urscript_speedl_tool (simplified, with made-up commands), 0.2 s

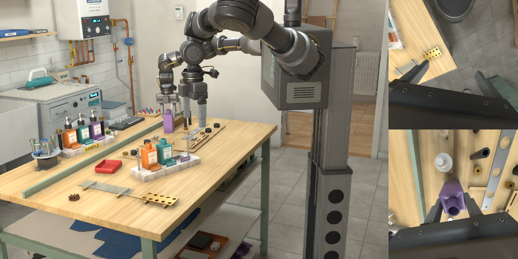R -156 609 2177, 1 100 0, 99 -1 -16, 50. L -12 374 1292, 0 100 0, 40 0 -91, 110. Base. Camera 709, -1 30 95, 100 3 0

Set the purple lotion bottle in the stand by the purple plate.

right: speedl(in_tool([0.000, 0.001, -0.040, 0.00, 0.00, 0.00]), a=5)
right: rq_move(151)
left: speedl(in_tool([0.000, 0.000, 0.000, 0.00, 0.00, 0.00]), a=5)
left: rq_move(0)
set_base([0.000, 0.000, 0.00])
